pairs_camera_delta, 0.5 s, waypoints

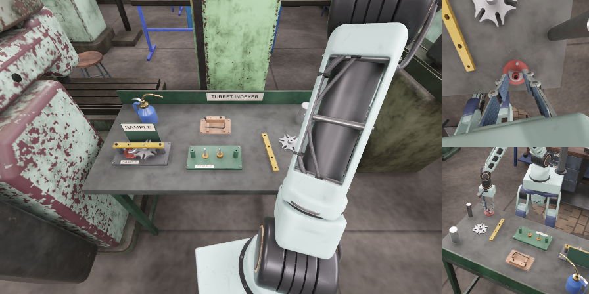R 346 87 739, 0 62 78, 98 -13 11, 38. Base. Camera 678, 0 -62 -78

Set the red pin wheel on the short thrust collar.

position x=+0 y=+0 z=+0 rotation rx=-0.2 ry=+0.2 rz=-0.2 grip=-32 | base forward=+0 left=+0 turn_left=+0.0
